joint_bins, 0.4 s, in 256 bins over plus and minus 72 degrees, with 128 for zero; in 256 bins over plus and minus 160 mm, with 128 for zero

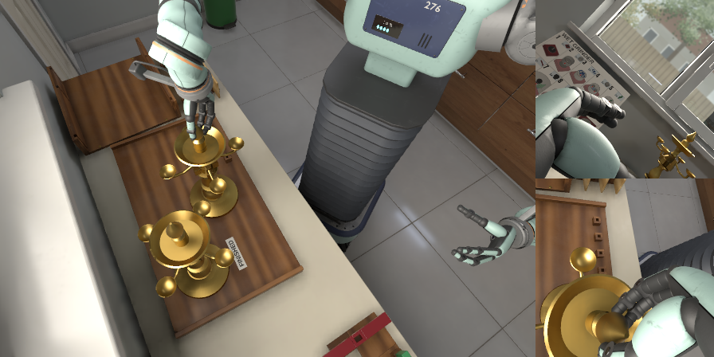R joints 87 59 -68 82 145 -127 -102, 539 -253 313, 47 8 -88, -87 -14 -48, 24, tips 12 21 104, 20 59 105, 5 56 105. L joints 5 80 -37 107 31 48 96, 415 292 248, 17 -98 9, -98 -18 -9, 81, tips 13 10 103, 18 -89 104, 3 -89 105. Torso joints 285. Camera 807 70 829, -43 -24 -87, -53 85 2

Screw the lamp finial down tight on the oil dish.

136 127 115 123 127 152 193 28 128 128 128 128 128 128 128 128 128 128 128 128 128 128 128 128 255 128 128 128 128 128 128 128 128 128 128
